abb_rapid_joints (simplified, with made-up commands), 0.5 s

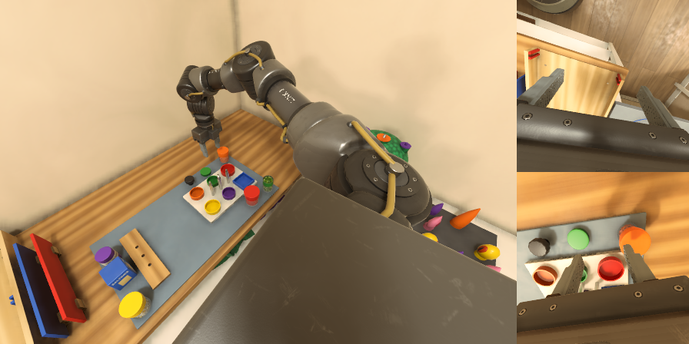R joints 97 37 -123 59 -67 19 -66, 618 -456 910, 1 0 -100, 0 -100 0, 60. L joints -8 123 4 132 -64 21 140, 333 476 1081, 0 0 -100, 0 100 0, 110. Torso joints 760. Base. Head -54 48. Camera 95 -64 1455, 39 -55 -74, -81 -58 0
T_ROB_R: MoveAbsJ [96.6,37.2,-122.5,59.1,-67.2,18.8,-65.7], v10, fine, tool0;
T_ROB_R: g_MoveTo 59.6;
T_ROB_L: MoveAbsJ [-7.9,122.9,4.5,131.7,-63.9,20.7,140.2], v10, fine, tool0;
T_ROB_L: g_MoveTo 110.0;
Set_torso [760.1];
Set_base [0.0,0.0,0.0];
Set_head [-54.3,47.7];

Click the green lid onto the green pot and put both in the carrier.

T_ROB_R: MoveAbsJ [90.2,32.4,-120.1,58.6,-63.5,15.3,-60.2], v150, fine, tool0;
T_ROB_L: MoveAbsJ [-7.9,122.8,4.5,131.8,-63.9,20.6,140.3], v10, fine, tool0;
